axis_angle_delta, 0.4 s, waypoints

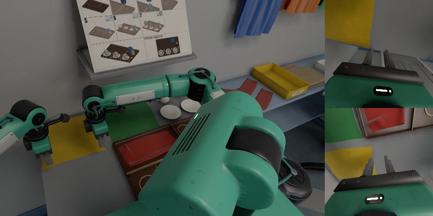R 560 77 107, 0 0 -100, -100 -1 0, 33. L 558 262 109, 0 0 -100, -100 -3 0, 33. Base. Camera -21 170 774, 64 -40 -65, -47 -88 8

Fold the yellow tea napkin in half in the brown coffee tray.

right position: 0.0 0.6 0.1; rotation: 0.84 -0.52 -0.14 0.3
left position: 0.0 0.4 0.1; rotation: -0.03 0.01 -1.00 1.1
base: 0.0 0.0 0.0
